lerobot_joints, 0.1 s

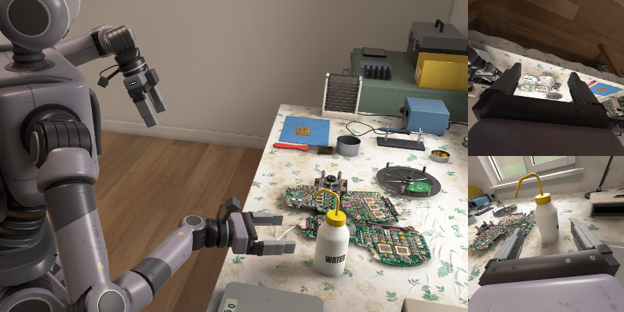R joints -13 47 -16 119 -46 -54 -92, 465 -406 121, 92 -39 -10, -39 -92 0, 94. L joints 97 21 -74 122 -94 91 -116, 348 15 285, 30 -24 -92, 60 80 -1, 94. Torso joints 352. Camera -96 -1042 743, 49 74 -46, 84 -54 3
{"right_j1.pos": -12.8, "right_j2.pos": 46.9, "right_j3.pos": -15.9, "right_j4.pos": 119.2, "right_j5.pos": -45.6, "right_j6.pos": -54.2, "right_j7.pos": -92.0, "right_grip.pos": 100, "left_j1.pos": 97.4, "left_j2.pos": 21.5, "left_j3.pos": -74.4, "left_j4.pos": 122.0, "left_j5.pos": -94.4, "left_j6.pos": 91.4, "left_j7.pos": -116.1, "left_grip.pos": 100, "t1.pos": 352.3}

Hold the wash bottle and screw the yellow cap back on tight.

{"right_j1.pos": -13.3, "right_j2.pos": 47.0, "right_j3.pos": -15.6, "right_j4.pos": 120.4, "right_j5.pos": -45.5, "right_j6.pos": -55.0, "right_j7.pos": -92.4, "right_grip.pos": 100, "left_j1.pos": 97.5, "left_j2.pos": 21.5, "left_j3.pos": -74.4, "left_j4.pos": 122.0, "left_j5.pos": -94.4, "left_j6.pos": 91.4, "left_j7.pos": -116.1, "left_grip.pos": 100, "t1.pos": 352.3}
